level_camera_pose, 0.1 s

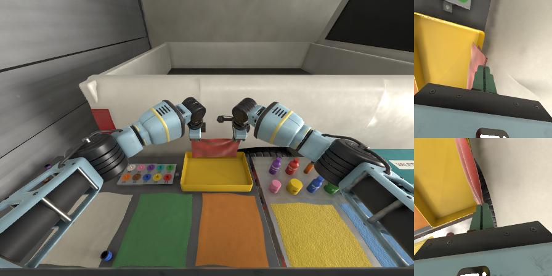R 139 443 523, 0 94 34, -1 -34 94, 2. L -51 440 523, 0 94 34, 0 -34 94, 2. Base. Head 0 40. Camera 635, 0 64 77, 100 0 0
R535611381500594534499466594002 L487610381500594534500466594002 B500500500 E500500

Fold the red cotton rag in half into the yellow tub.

R535615382500594534499466594001 L488615382500594534500466594000
